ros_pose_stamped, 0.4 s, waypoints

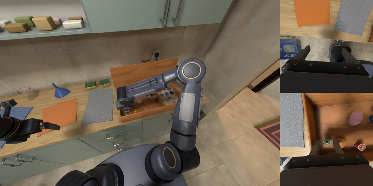R 424 -30 78, 26 0 -97, -1 -100 0, 43. L 315 362 221, 25 0 -97, 0 -100 0, 110. Base. Head -16 49. Camera 47 -21 656, 63 -19 -75, -28 -96 0
right_pose: {position: {x: 0.4237, y: -0.0296, z: 0.0784}, orientation: {x: 0.991, y: -0.006, z: 0.131, w: 0.002}}
right_gripper: {position: 0.0431}
left_pose: {position: {x: 0.3149, y: 0.3623, z: 0.2209}, orientation: {x: 0.992, y: 0.002, z: 0.129, w: 0.002}}
left_gripper: {position: 0.1100}
base: {forward: 0.0000, left: 0.0000, turn_left: 0.000}
head: {pan: -0.286, tilt: 0.848}

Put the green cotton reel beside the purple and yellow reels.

right_pose: {position: {x: 0.4241, y: -0.0307, z: 0.0386}, orientation: {x: 0.991, y: -0.005, z: 0.132, w: 0.000}}
left_pose: {position: {x: 0.3147, y: 0.3625, z: 0.2207}, orientation: {x: 0.992, y: 0.002, z: 0.129, w: 0.001}}
base: {forward: 0.0001, left: 0.0000, turn_left: 0.000}
